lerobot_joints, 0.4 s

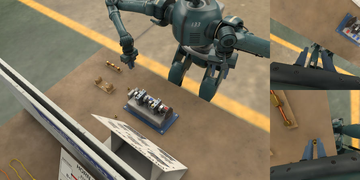R joints 106 68 -121 131 -96 74 -25, 332 -266 39, 0 0 -100, -100 6 0, 12. L joints 130 71 -93 115 -61 115 -112, 328 318 313, 1 -1 -100, 31 -95 2, 40. Torso joints 331. Base. Camera 1056 628 1141, -41 -51 -76, -66 73 -14
{"right_j1.pos": 106.3, "right_j2.pos": 68.3, "right_j3.pos": -121.3, "right_j4.pos": 130.7, "right_j5.pos": -95.9, "right_j6.pos": 73.8, "right_j7.pos": -25.0, "right_grip.pos": 11, "left_j1.pos": 130.3, "left_j2.pos": 70.8, "left_j3.pos": -92.7, "left_j4.pos": 114.8, "left_j5.pos": -61.2, "left_j6.pos": 114.5, "left_j7.pos": -111.8, "left_grip.pos": 37, "t1.pos": 330.5, "forward.pos": 0.0, "left.pos": 0.0, "turn_left.pos": 0.0}

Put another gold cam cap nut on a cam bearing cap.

{"right_j1.pos": 108.4, "right_j2.pos": 53.0, "right_j3.pos": -113.0, "right_j4.pos": 123.2, "right_j5.pos": -84.6, "right_j6.pos": 77.2, "right_j7.pos": -27.7, "right_grip.pos": 0, "left_j1.pos": 130.3, "left_j2.pos": 70.8, "left_j3.pos": -92.7, "left_j4.pos": 114.8, "left_j5.pos": -61.2, "left_j6.pos": 114.5, "left_j7.pos": -111.9, "left_grip.pos": 37, "t1.pos": 330.5, "forward.pos": -0.2, "left.pos": 0.1, "turn_left.pos": 0.0}
